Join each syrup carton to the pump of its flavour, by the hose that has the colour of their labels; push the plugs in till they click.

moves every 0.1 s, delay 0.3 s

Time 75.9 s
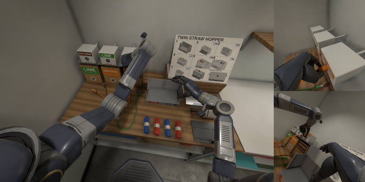C551 R559618352449567555465426558096t515488623i521606624m504606625r487607622l472604602e580630241 L488605394506588546599500488004t516464624i516436626m507455563r490457556l478458551e476598308

Lm500501506r500501504l500501503
Li499500500m500500506r500502507l501502506
Lt499502501i499503500m499500506l501501504
Lm499500505r500500503l500500503
Li500502500m500501504r500500502l500500502
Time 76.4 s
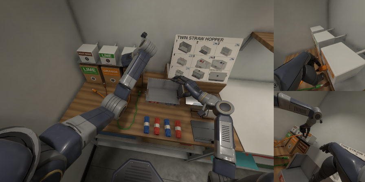C551 R559618352449566555465426558096t515488623i521606624m504606625r487607622l472604602e580630241 L488605394506588546599500487013t515471624i516430625m507456567r490459559l478460553e476598308

Lm500500502r500500502
hold
Lm500500501r500500502l501500501
Lm500500501
hold
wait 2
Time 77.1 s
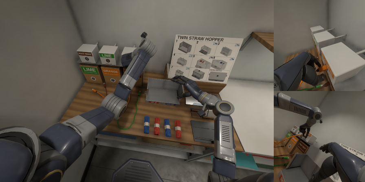C551 R559618352449567555465426558096t515488623i521606624m504606625r487607622l472604602e580630241 L488605394506588546599500487014t515473625i515432626m506457574r490459566l479461559e476598308

hold
L498500499
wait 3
L498494496
L496489493
L489485490501499500500
L481484487501497500500
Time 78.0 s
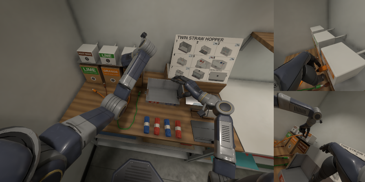C551 R559618352449567555465426558096t515488623i521606624m504606625r487607622l472604602e580630241 L488605394506588546599500487014t515473625i515432626m506457574r490459566l479461559e476598308

L471490486501494500500
L461498486501492501500
L454505488502490501500
L450511490502488501500e476516495
L448514491502488501500
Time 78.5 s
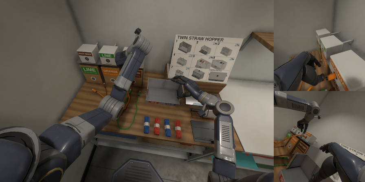C551 R559618352449566555465426558096t515488623i521606624m504606625r487607622l472604602e580630241 L478599388503588548600500493014t515473625i515432626m506457574r490459566l479461559e473601308

L448514491502488500500
L448513491502488500500
L449513491503488501500
L450515491503488501500
L453517492502488501500
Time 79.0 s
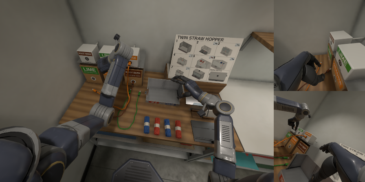C551 R559618352449567554465426558096t515488623i521606624m504606625r487607622l472604602e580630241 L451605383492586551599501515014t515473625i515432626m506457574r490459566l479461559e461609304

L461523494502488501500
L470532497502488501500
L481541501502488501500
L489547504503488501500
L494551505503488501500
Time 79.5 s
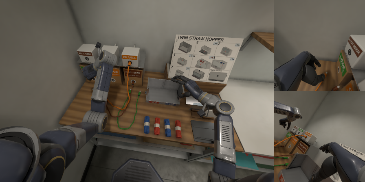C551 R559618352449567555465426558096t515488623i521606624m504606625r487607622l472604602e580630241 L426616379479583551593501536014t515473625i515432626m506457574r490459566l479461559e453616299

L495552505502488501500
L496549504502490500500
L496543504502492500500
L497533503501494500500
L497523502501496499500
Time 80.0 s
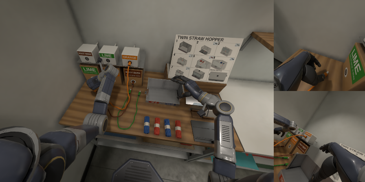C551 R559618352449567555465426558096t515488623i521606624m504606625r487607622l472604602e580630241 L420643382466581548582501557014t515473625i515432626m506457574r490459566l479461559e454618296

L498513501
L498506500
hold
hold
hold
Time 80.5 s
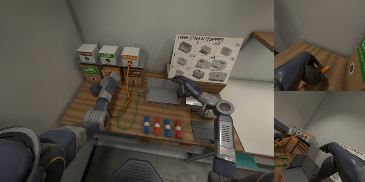C551 R559618352449567555465426558096t515488623i521606624m504606625r487607622l472604602e580630241 L418657384462580547578500563014t515473625i515432626m506457574r490459566l479461559e455615299

hold
hold
L501499499
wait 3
L497502499500499501500
L495505499500497501500
L494509500500496500500
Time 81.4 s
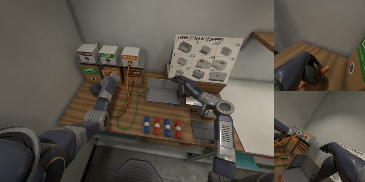C551 R559618352449567555465426558096t515488623i521606624m504606625r487607622l472604602e580630241 L419657384463580547578500563014t515473625i515432626m506457574r490459566l479461559e455615300

L493511500500496500500
L495511500
L498511499500499500500
L499508498
L500506498t500495500i500505500
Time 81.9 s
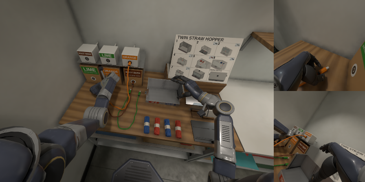C551 R559618352449567555465426558096t515488623i521606624m504606625r487607622l472604602e580630241 L416661384459580545574500567014t515473625i515432626m506457574r490459566l479461559e454612303

L500503499t500494500i500506500
L500502499i500506500
Lt500494500i501506500
L499502498t499498499i500502499
Lt501484494i503516494m500500498r500500498l500500499
